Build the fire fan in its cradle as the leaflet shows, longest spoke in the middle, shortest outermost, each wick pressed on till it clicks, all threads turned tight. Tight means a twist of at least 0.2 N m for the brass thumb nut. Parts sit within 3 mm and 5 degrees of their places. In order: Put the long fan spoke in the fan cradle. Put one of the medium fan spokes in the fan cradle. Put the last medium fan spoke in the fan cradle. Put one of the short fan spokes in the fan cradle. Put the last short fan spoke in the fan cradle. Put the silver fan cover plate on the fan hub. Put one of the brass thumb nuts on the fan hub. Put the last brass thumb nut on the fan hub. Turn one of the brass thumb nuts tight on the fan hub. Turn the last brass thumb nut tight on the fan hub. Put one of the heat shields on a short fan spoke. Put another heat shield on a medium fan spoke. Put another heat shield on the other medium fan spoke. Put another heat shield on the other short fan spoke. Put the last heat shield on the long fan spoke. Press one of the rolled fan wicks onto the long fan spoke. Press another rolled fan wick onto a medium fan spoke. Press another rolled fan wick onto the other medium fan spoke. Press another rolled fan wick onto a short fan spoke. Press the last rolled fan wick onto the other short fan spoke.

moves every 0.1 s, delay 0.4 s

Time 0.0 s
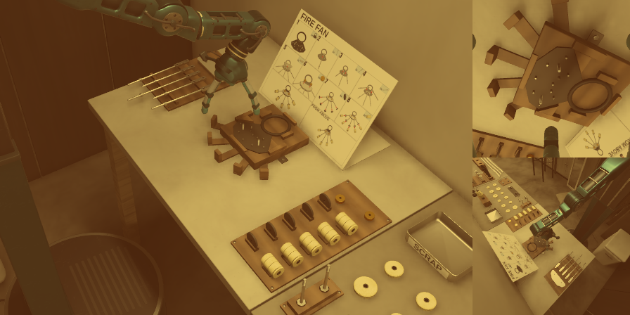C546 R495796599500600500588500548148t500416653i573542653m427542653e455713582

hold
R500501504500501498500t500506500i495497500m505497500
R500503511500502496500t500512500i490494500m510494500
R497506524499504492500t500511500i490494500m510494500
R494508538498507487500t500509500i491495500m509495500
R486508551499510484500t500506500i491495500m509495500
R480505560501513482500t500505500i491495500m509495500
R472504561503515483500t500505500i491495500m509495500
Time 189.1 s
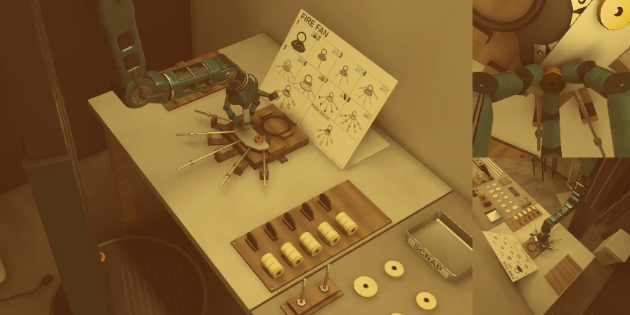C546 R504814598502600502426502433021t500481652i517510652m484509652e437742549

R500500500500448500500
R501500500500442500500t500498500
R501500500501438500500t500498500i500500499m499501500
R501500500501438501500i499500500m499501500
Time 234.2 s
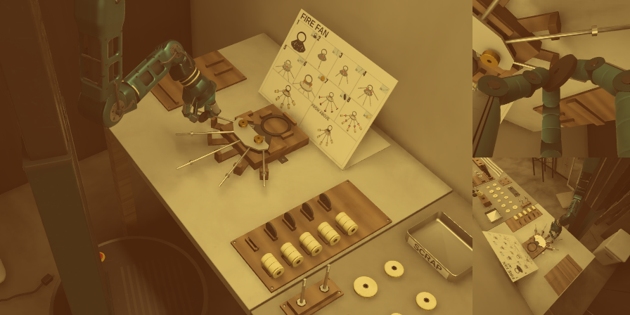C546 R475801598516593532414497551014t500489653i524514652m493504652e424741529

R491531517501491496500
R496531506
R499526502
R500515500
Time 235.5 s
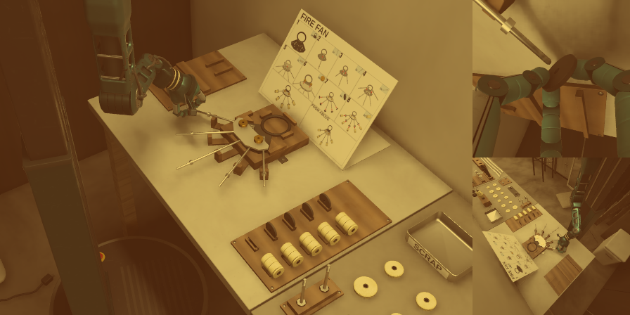C546 R465819620519590540402513517014t500489653i524514652m493504652e430742540

hold
hold
hold
R501500500
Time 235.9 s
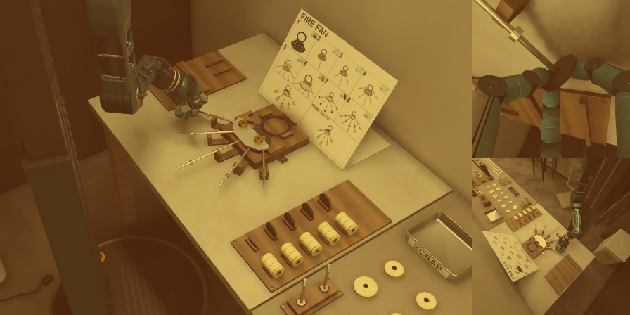C546 R467819619522590539403516518014t500489653i524514652m493504652e430742540

R503500499
R505500498
R506499497
R506500497
R505500498
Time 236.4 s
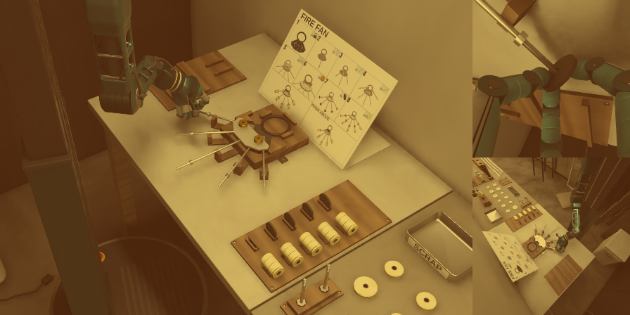C546 R468819619522590539403516517014t500489653i524514652m493504652e430742540

R505500497
R506500497
R506500498
R506500498
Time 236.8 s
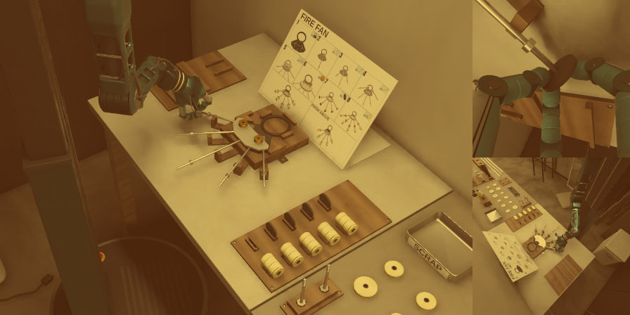C546 R470819618522590539403516517014t500489653i524514652m493504652e429742540

R505500498
R505500497
R506500497
R506500498
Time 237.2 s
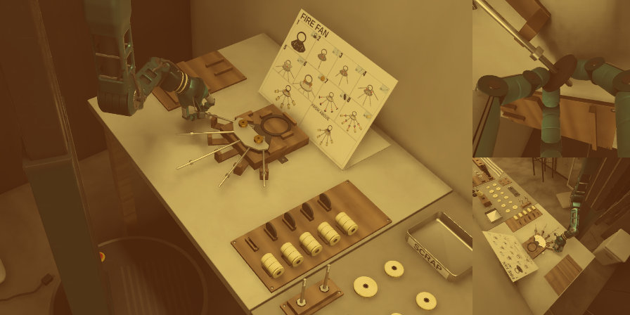C546 R473819617522590539403516517014t500489653i524514652m493504652e429742539

R505500498
R505500498
R506500497
R506500497
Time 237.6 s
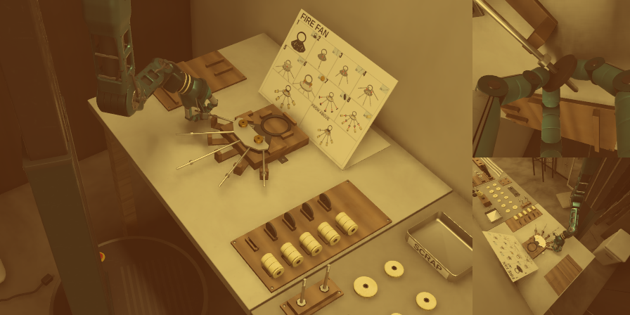C546 R475819616522590539403516517014t500489653i524514652m493504652e429742539

R504500498
hold
R502500499t500501500i500500501m504497498
Ri499500501
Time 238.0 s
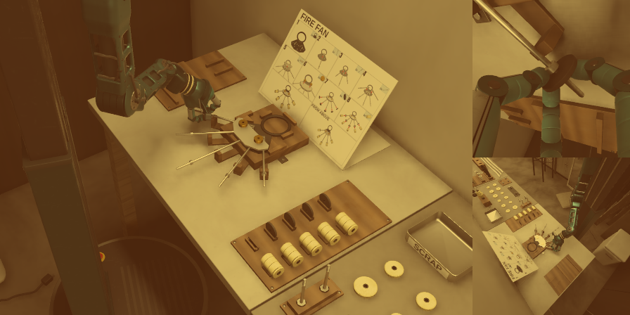C546 R477819615522590539403516518014t500489653i524514652m493504652e428742539

Rt500502500
Rt500496499i505503500m496502500
Ri504502499
Rt500496499
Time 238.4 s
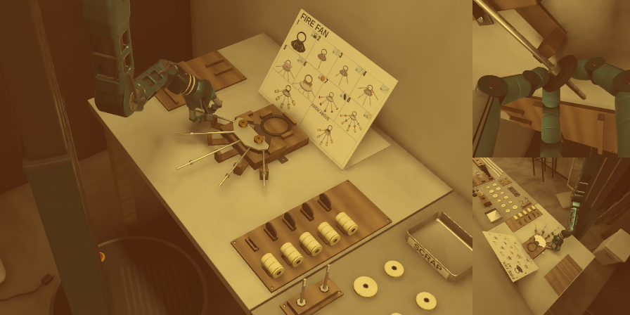C546 R478819615522590539403516517015t500488653i524514653m492504652e428742539

Rt500495499i503502499m496502500
Rt500494500i503502499m496502500
Rt500494501
hold
Rt500498500i497498501m503498499
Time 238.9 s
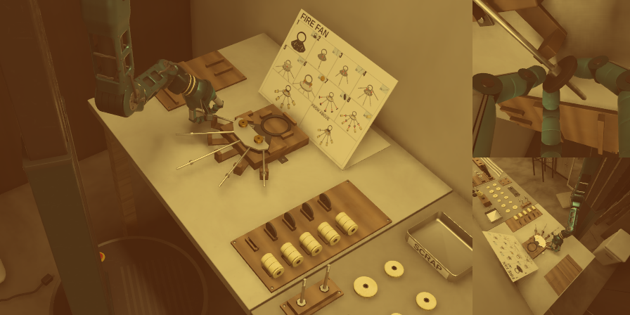C546 R478819615522590539403516518025t500483652i527516652m488507652e428742539

Rm503498499
Rm504498499
Ri496498501m505497499
Ri496497500
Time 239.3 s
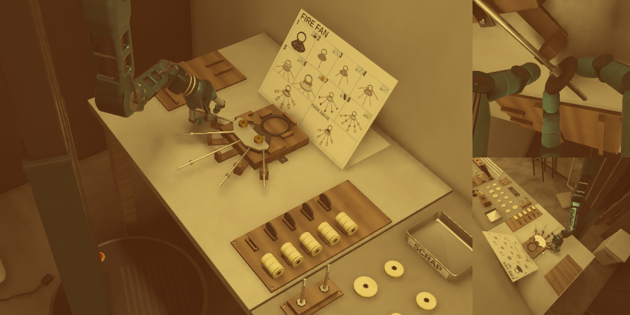C546 R478819614522590539403516518033t500478653i530517651m485509652e428742539

Rm505497499
Ri495497498m503498499
Ri496498498m502499499
hold
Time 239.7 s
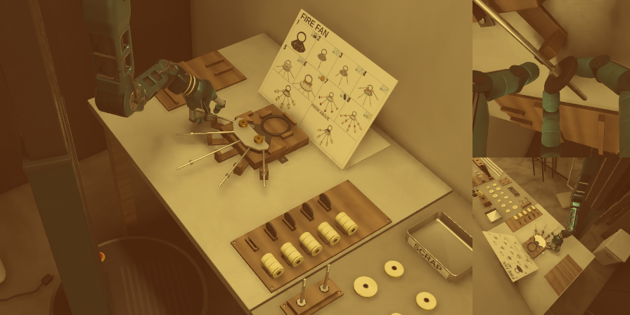C546 R478819615522590539403516518029t500477652i528516653m488507652e428742539

hold
hold
R500498500
R498496499500500500500
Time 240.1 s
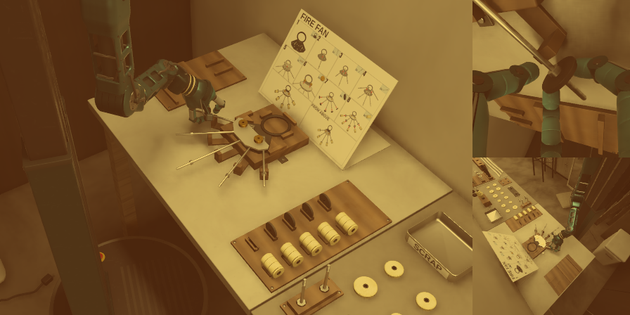C546 R478819615522590539403516518027t500477652i526515652m489506652e428742539

R497488495
R497479487500502501500i504502500m496502500
R503477473500509505500i507504501m497502500
R511481462501516509500i504503501m498501501
R510489472500513507500t500501500
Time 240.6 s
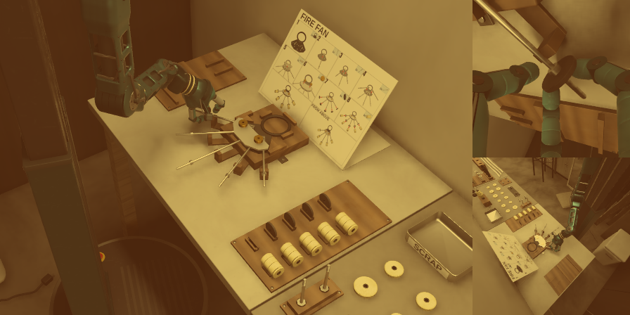C546 R477818614522590539403516518025t500477652i525514652m490506651e428742537

R504496489500506503500
R501500500
hold
hold
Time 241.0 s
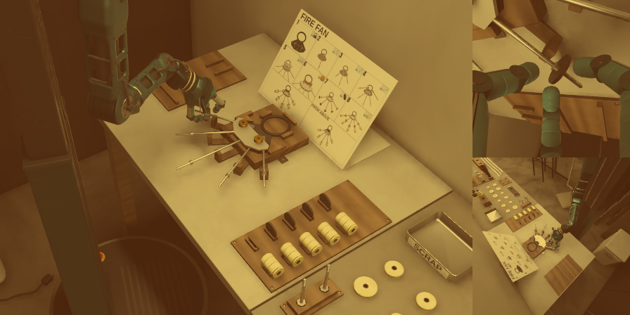C546 R480809602520591536406507533030t500478652i529517652m488507652e423741530

hold
R503498491500504502500
R507496483500508504500
R510495476500512506500
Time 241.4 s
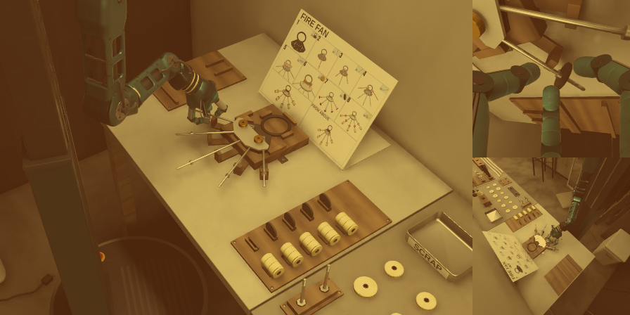C546 R480809602520591536406507534029t500478652i529517653m488507652e423741530

R513493471500515507500
R518492459499522509500
R523491449499527511500
R526491444499530512500
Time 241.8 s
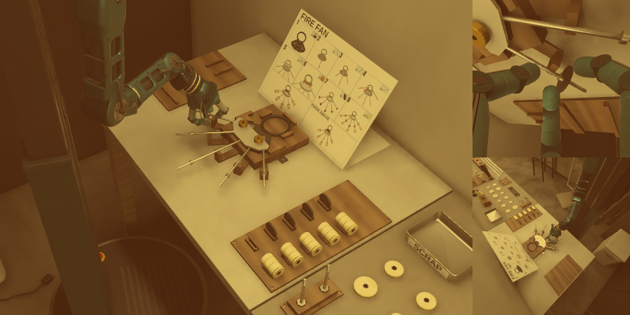C546 R482808596519592534410502543029t500478652i529517653m488507652e421741529

R528491443498531512500
R528491443497532512500
R528491442497532511500
R528492442496533510500
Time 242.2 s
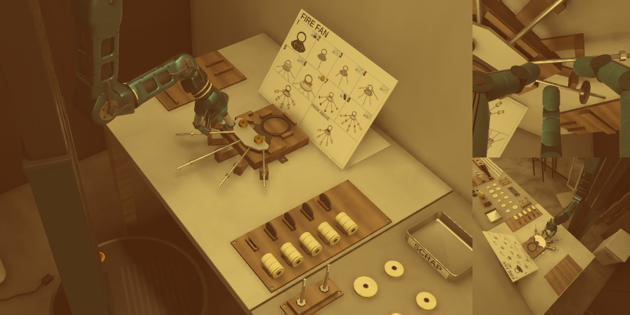C546 R491805576515595528431490571029t500478652i529517653m488507652e416741534

R528492442496533510500
R529491441495533509500
R529490441495533508500
R528491442494533508500
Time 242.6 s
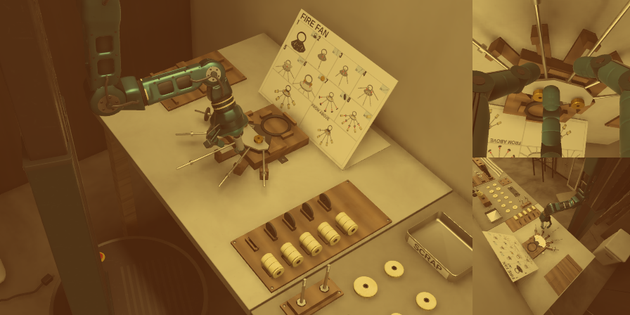C546 R500801555511597521465484592029t500478652i529517653m488507652e426742543

R528491443494533507500
R528491443494532506500
R526491446494531505500
R520493458495524504500
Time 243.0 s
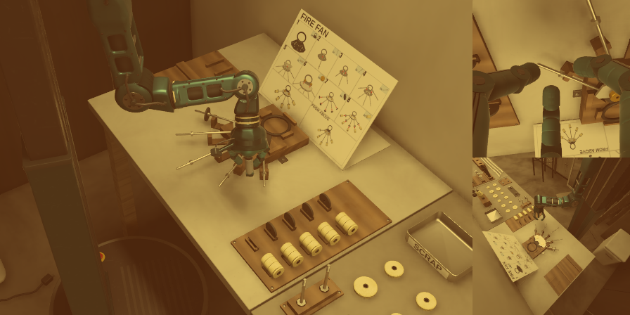C546 R511798531507599512513487598029t500478652i529517653m488507652e446741543

R514495471496517503500
R508497483497510501500
R504497491498506500500
R502499497
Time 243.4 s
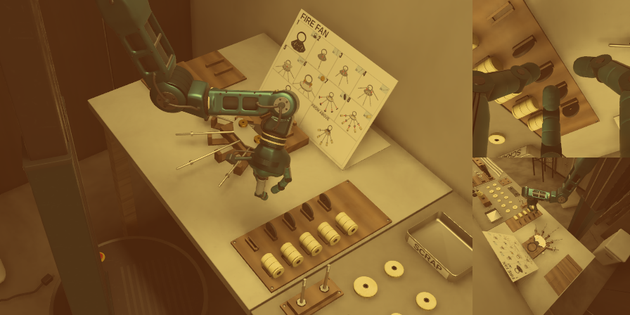C546 R522794507501600503557497582029t500478652i529517653m488507652e467733535

R501499499
hold
hold
R500501500
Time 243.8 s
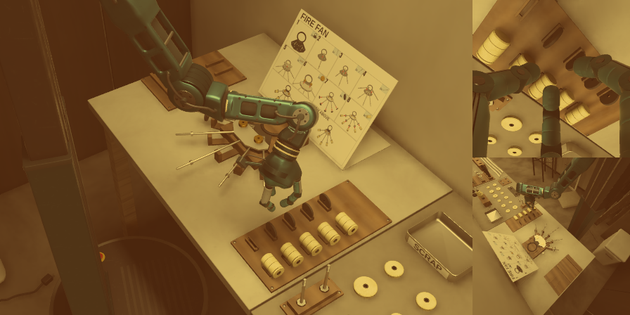C546 R525793502500600500566500575029t500478652i529517653m488507652e473730533

R500505500e501504500
R500513500e501513500
R500521500e501520500
R500526500e501522500
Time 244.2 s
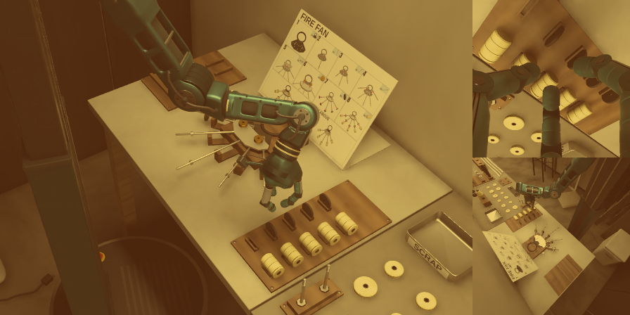C546 R525794502500600500566500576029t500478652i529517653m488507652e473730533

R500526500e501521500
R500522500e500521500
R500520500e500521500
R500517500e500521500
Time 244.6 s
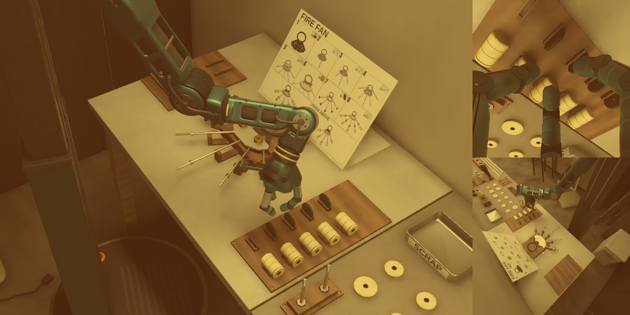C546 R525800502500600500565500576029t500478652i529517653m488507652e473737533

R500511500e500518500
hold
hold
hold
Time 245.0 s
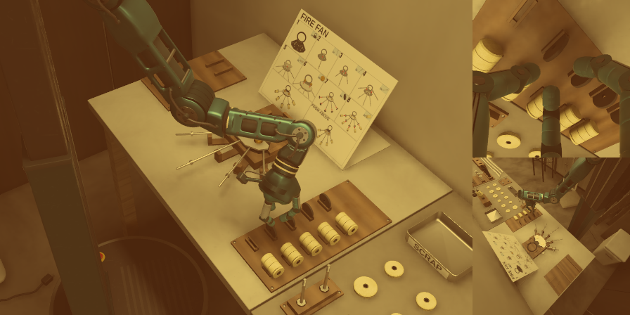C546 R525809502500600500565500576029t500478652i529517653m488507652e473746533

hold
R500509501
R500517502
R500520502
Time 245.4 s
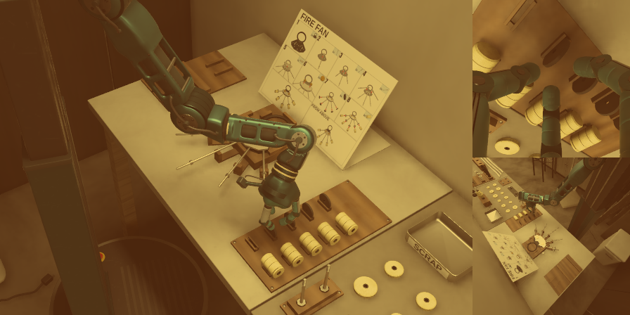C546 R525811501500600500565500576029t500478652i529517653m488507652e473748533

R500518500
R499517499
R498514499
R498508499
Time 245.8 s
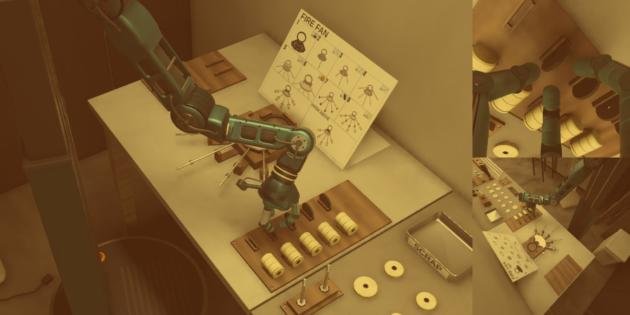C546 R525815502500600500565500576029t500478652i529517653m488507652e473748533

hold
hold
hold
Rt500504501i495497500m504498500
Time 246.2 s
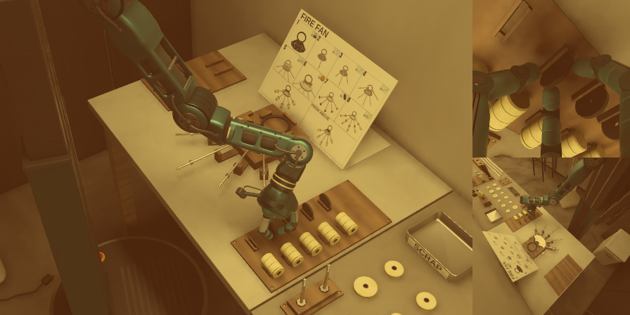C546 R524822502500600500565500576029t500478652i529517653m488507652e474747532

hold
Rt500505501m504498500
Rt500506500m504498499
Rt500507499m503498499
Rt500506499
